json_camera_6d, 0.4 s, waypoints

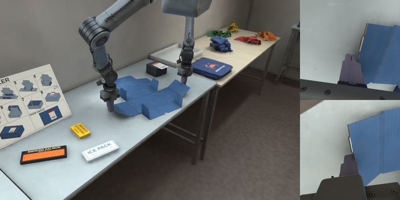R 227 -107 1726, -5 86 51, -79 28 -54, 0. L -220 52 1414, -5 86 51, 79 -27 54, 0. Base. Camera 818, 5 -86 -51
{"right": {"position": [0.227, -0.107, 1.726], "rotation": [0.608, 0.436, -0.663, -0.792, 0.278, -0.544], "gripper": 0.000}, "left": {"position": [-0.220, 0.052, 1.414], "rotation": [-0.605, -0.431, 0.669, 0.794, -0.272, 0.543], "gripper": 0.000}, "base": [0.000, 0.000, 0.000]}

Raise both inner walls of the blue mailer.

{"right": {"position": [0.194, -0.124, 1.685], "rotation": [0.609, 0.436, -0.663, -0.792, 0.277, -0.545], "gripper": 0.004}, "left": {"position": [-0.184, 0.010, 1.420], "rotation": [-0.605, -0.430, 0.670, 0.795, -0.272, 0.543], "gripper": 0.005}, "base": [0.000, 0.000, 0.000]}
